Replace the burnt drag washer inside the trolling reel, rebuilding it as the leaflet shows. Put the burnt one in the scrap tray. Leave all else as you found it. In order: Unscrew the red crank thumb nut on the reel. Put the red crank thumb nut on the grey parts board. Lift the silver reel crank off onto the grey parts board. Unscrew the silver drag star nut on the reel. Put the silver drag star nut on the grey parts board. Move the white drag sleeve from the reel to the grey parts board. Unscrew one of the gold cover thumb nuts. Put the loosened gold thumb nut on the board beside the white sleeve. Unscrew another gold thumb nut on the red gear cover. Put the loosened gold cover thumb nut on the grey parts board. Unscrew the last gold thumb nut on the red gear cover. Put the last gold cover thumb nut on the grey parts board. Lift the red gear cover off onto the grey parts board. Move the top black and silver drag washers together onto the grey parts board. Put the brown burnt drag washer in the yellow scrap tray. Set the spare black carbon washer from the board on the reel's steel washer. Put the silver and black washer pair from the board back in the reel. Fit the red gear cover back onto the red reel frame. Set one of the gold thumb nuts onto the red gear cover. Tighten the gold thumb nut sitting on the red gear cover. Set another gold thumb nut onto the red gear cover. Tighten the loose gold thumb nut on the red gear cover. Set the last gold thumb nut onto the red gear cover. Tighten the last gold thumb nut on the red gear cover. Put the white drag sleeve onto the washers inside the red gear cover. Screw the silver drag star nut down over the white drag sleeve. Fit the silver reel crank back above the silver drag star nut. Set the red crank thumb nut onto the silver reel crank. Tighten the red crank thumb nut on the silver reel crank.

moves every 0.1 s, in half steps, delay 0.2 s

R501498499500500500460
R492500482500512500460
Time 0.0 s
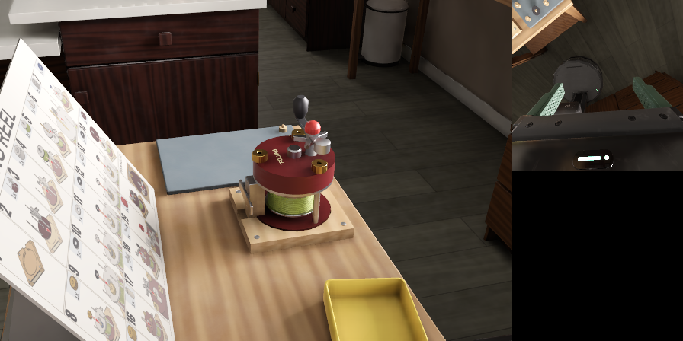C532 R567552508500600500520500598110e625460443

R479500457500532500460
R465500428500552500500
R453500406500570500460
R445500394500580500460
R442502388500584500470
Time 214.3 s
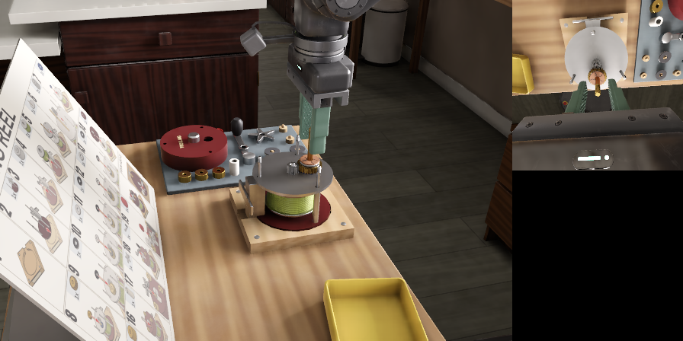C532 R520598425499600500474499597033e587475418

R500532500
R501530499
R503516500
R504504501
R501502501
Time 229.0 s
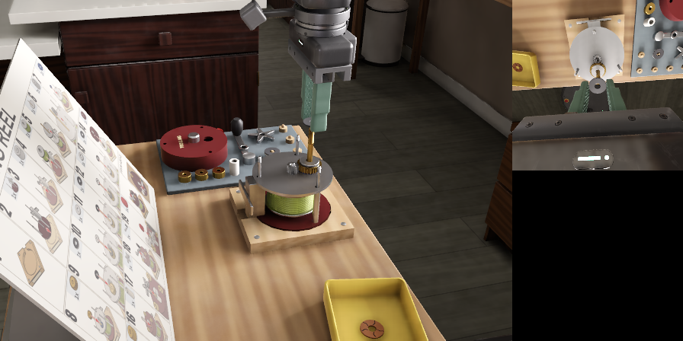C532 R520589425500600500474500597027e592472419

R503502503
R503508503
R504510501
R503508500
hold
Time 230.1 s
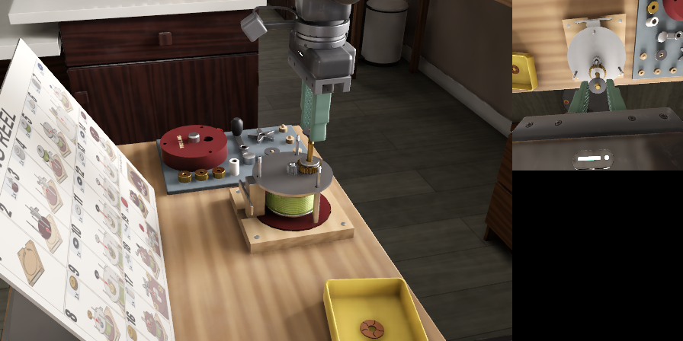C532 R520595425500600500474500597027e589473419

R504534501
R503514500
R503502500
hold
hold
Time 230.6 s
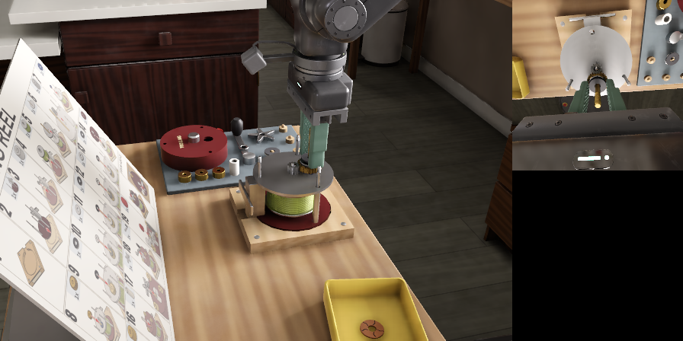C532 R520604425499600500474500597027e583477418

R501500501500500500510
R501500501500500500506
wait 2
R503486500
R503464500
R503440500
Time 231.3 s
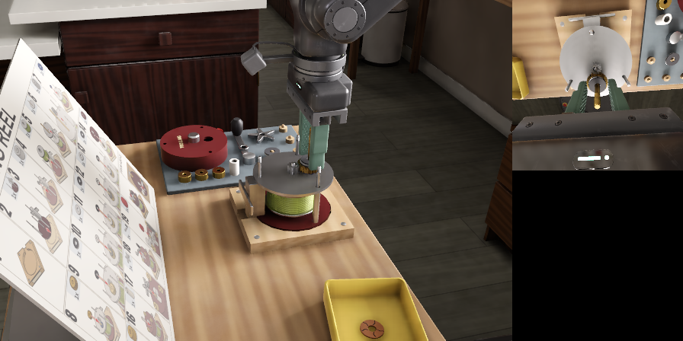C532 R520604425500600500474500597033e583477418

R501424501
R494426522
R482446562
R472468594
R468486608
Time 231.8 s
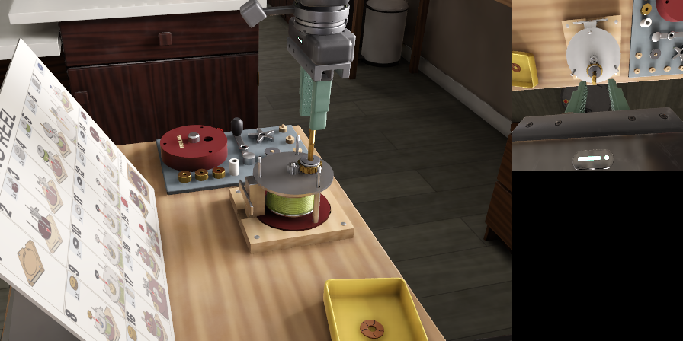C532 R519587431499600500474500597033e592471422

R468508608
R470534602
R476562586
R484586563
R489602542
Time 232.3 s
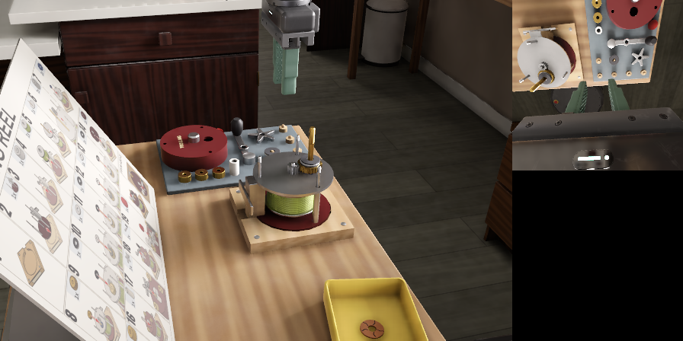C532 R510592458500600499474500597033e581479434

R494610524
R498598514
R500572506
R503542500
R504518498
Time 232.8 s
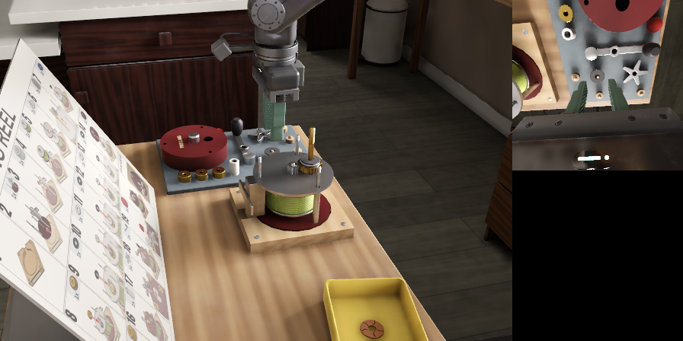C532 R508617464500600500474500597033e568490439

R501502499
hold
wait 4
R500500500
hold
hold
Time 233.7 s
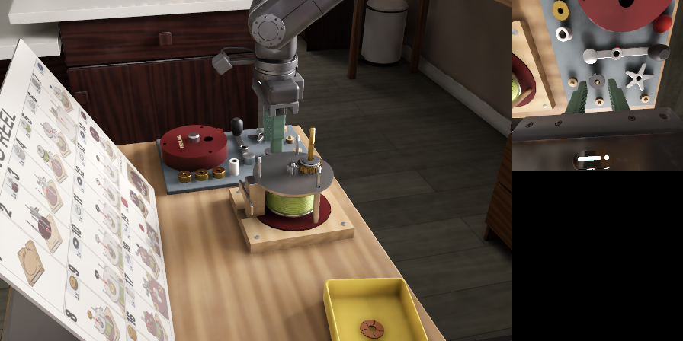C532 R508620464499600500474500597033e565493439

hold
R503506497
R503512497
R504516498
R503514500
R500510500
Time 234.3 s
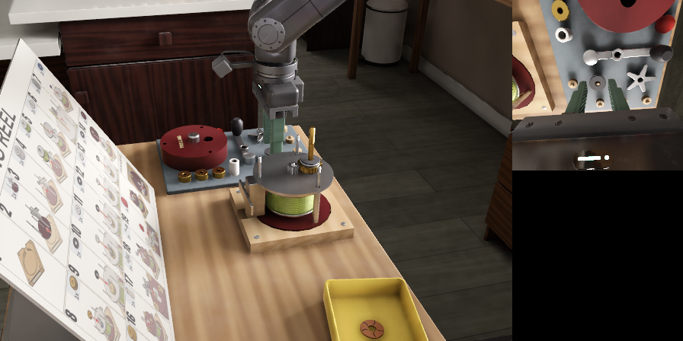C532 R508622464500600500474500597033e564495439

R500502500
hold
hold
R503498500500500500490
hold
hold
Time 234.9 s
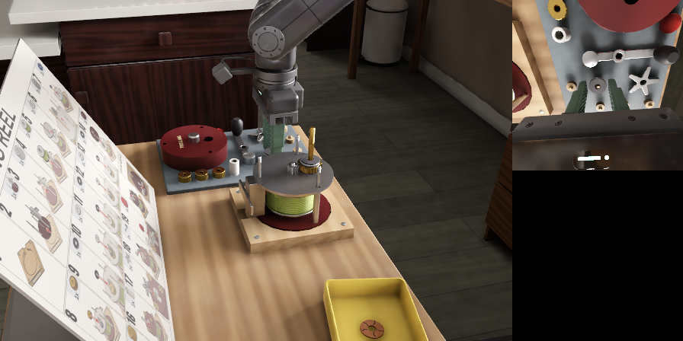C532 R508624464500600500474500597033e564495439

hold
hold
hold
R500488500500500500495
R501470499
R503436497
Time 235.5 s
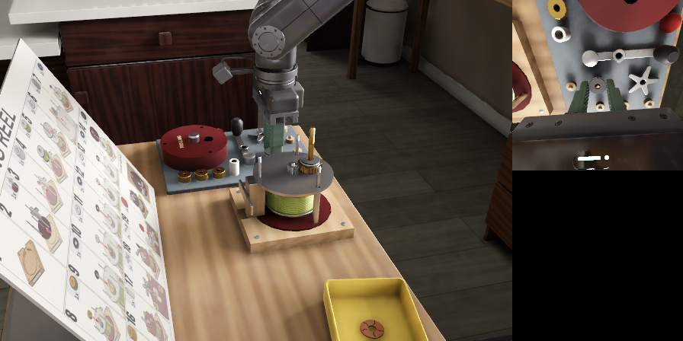C532 R508624464500600500474500597027e564495439

R504408493
R505390486
R509386475
R516392455
R522406437
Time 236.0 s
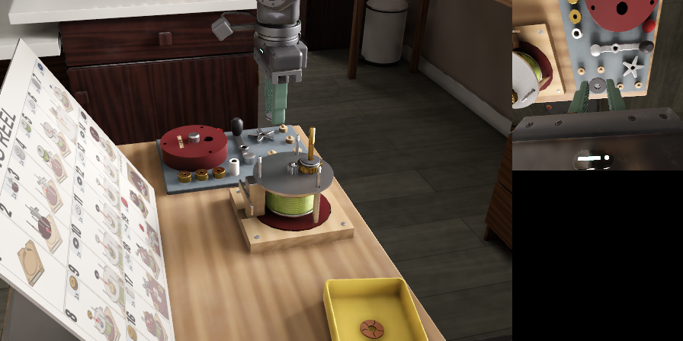C532 R509600461499600500474500597027e576482436

R528436412
R534466396
R536492388
R534504393
R527516419
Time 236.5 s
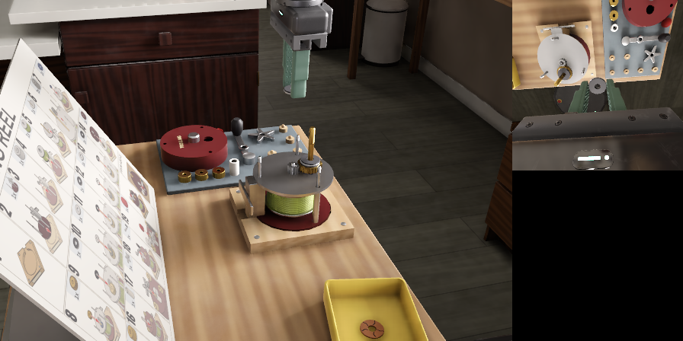C532 R516586437499600500474499597027e590472424

R519522449
R510516477
hold
hold
hold
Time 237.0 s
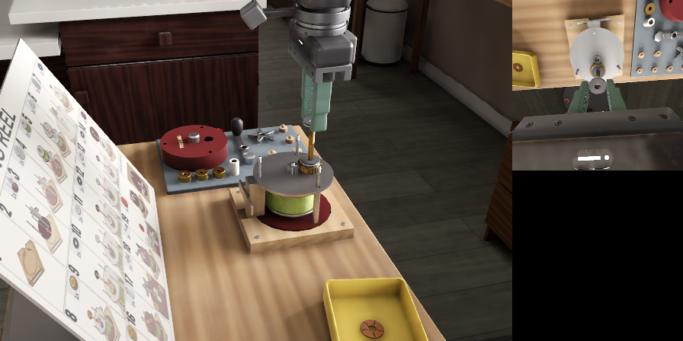C532 R520589425500600500474500597027e592472419

hold
R501504501
R503508503
R504510501
R503508500
hold
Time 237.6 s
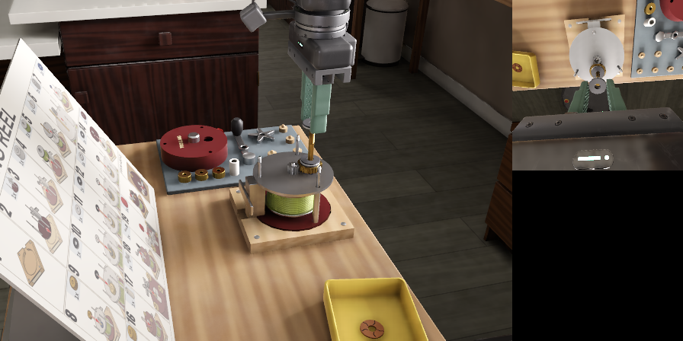C532 R520591425500600500474500597027e591472419

hold
hold
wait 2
R503498503
hold
hold
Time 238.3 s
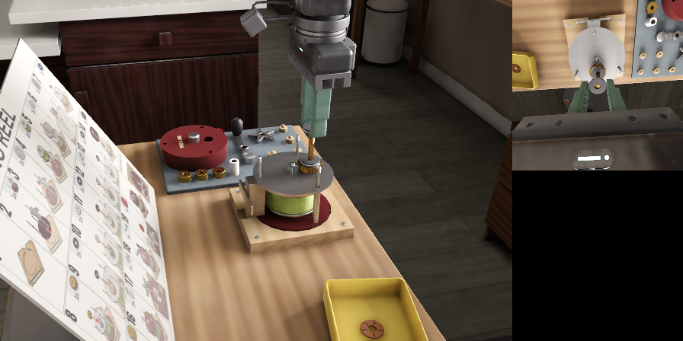C532 R520592425500600500474500597027e590472419

hold
R503520500
R503542500
R503554500
R503550500
R503532500
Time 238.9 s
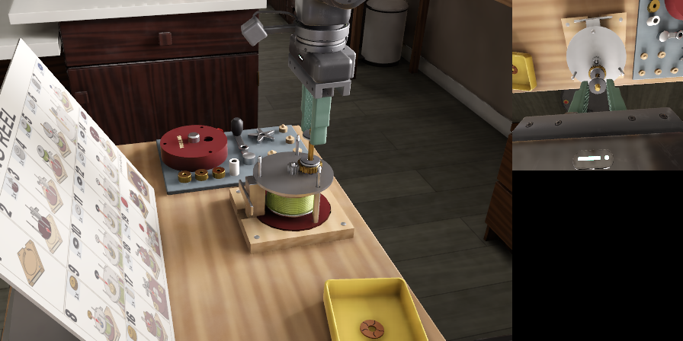C532 R520598425500600500474500597027e586475418

R501514501
hold
hold
hold
R503500500500500500510
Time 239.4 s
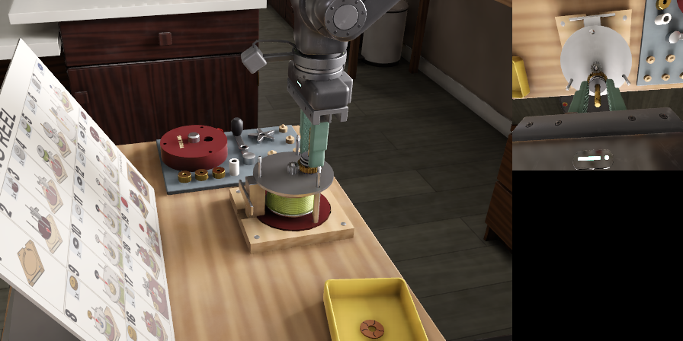C532 R520604425500600500474500597027e583477418

R503500500500500500505
hold
hold
R501494501
R501476501
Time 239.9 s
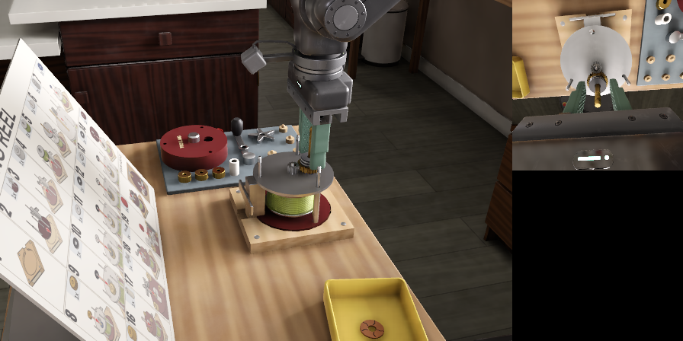C532 R520604425500600500474500597032e583477418

R503454500
R503434500
R497424506
R469438531
R439460556
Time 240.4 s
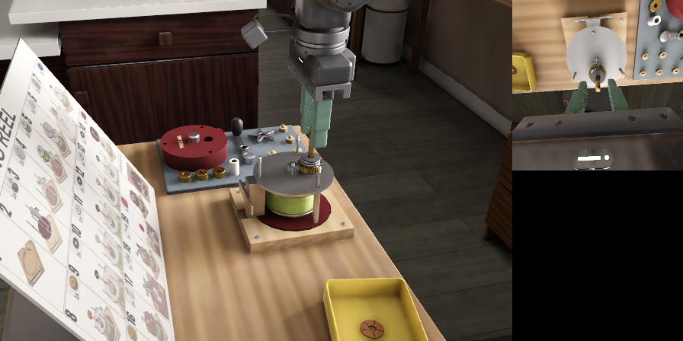C532 R520591425500600500474500597032e591472419

R420480571
R415488577
R415496580
R415502577
R416512575
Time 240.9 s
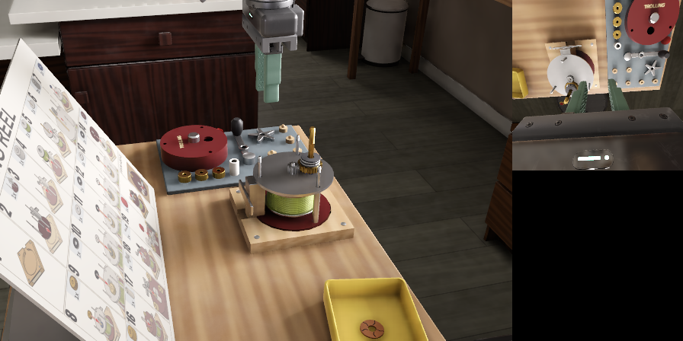C532 R502585441500600500474500597032e582477425

R418524574
R424546569501502501500
R435566560
R453586544
R469596529
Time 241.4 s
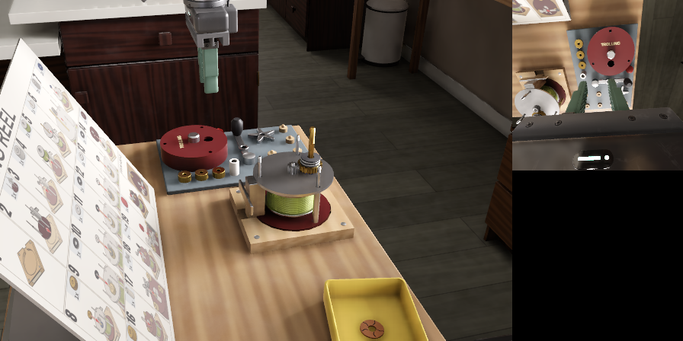C532 R480593460500600500475500597032e563495435

R485582514
R496558504
R503528500
hold
hold
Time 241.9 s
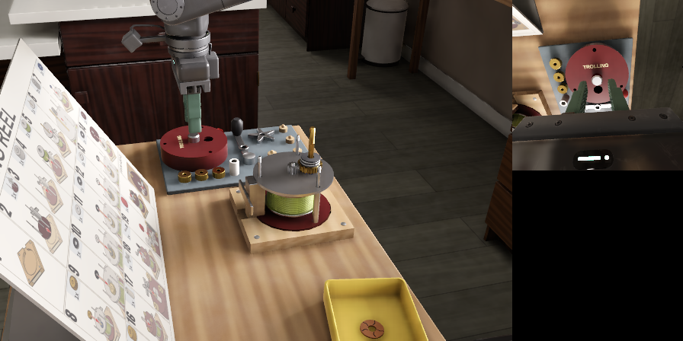C532 R474613466500600500475500597032e552512439

hold
R501506499
R501514499
R503522500500502500500
R501522501
R501516501
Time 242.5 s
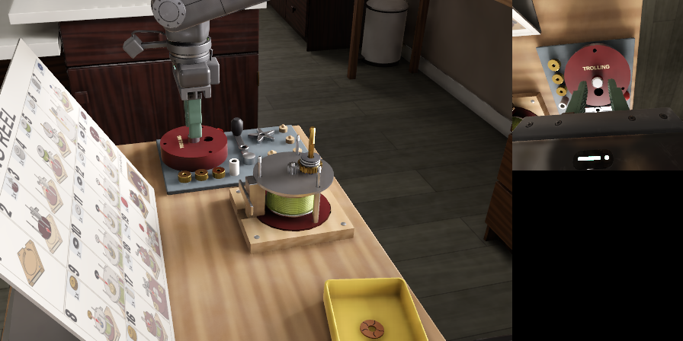C532 R474615466500600500475500597032e552512439

R501506499
hold
R503498500
hold
hold
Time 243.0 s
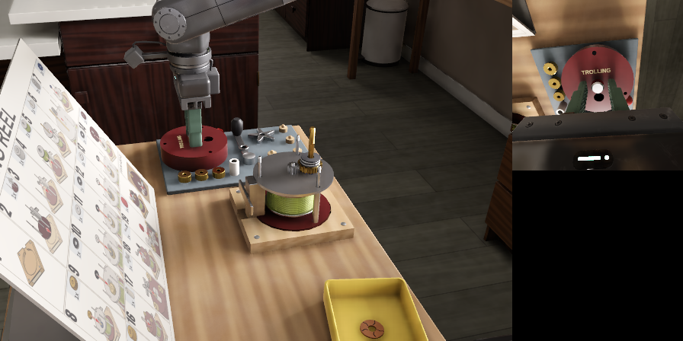C532 R474619466500600500476500597032e550514439

R501498499499500501468
hold
R501498501500500500500
hold
hold
hold
